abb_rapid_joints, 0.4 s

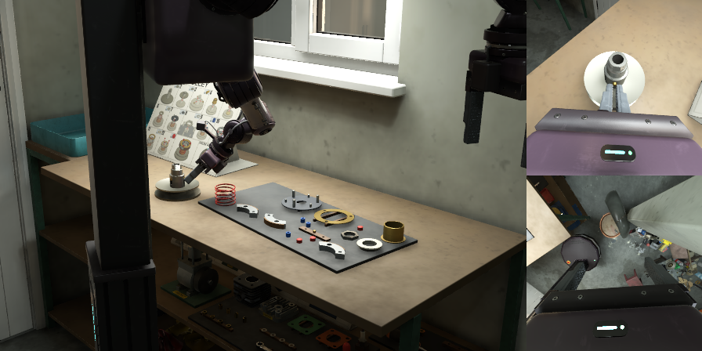R joints 147 4 125 116 31 36 148, 343 -495 1227, 0 0 -100, 0 -100 0, 110. L joints 29 7 78 48 69 -11 20, 168 609 852, -60 37 -71, 53 85 0, 6. Torso joints 940. Base. Camera -236 -1201 1466, 31 90 -31, 94 -33 0
T_ROB_R: MoveAbsJ [146.8,4.1,124.8,116.2,31.0,36.1,148.2], vmax, fine, tool0;
T_ROB_R: g_MoveTo 110.0;
T_ROB_L: MoveAbsJ [28.8,6.6,78.1,48.1,68.7,-10.5,20.1], vmax, fine, tool0;
T_ROB_L: g_MoveTo 6.0;
Set_torso [939.5];
Set_base [0.0,0.0,0.0];

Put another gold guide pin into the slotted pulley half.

T_ROB_R: MoveAbsJ [146.8,4.1,124.8,116.3,31.0,36.1,148.2], vmax, fine, tool0;
T_ROB_L: MoveAbsJ [28.4,6.8,78.2,48.2,68.4,-10.8,19.9], vmax, fine, tool0;
T_ROB_L: g_MoveTo 0.4;
Set_base [0.0,-0.1,0.0];
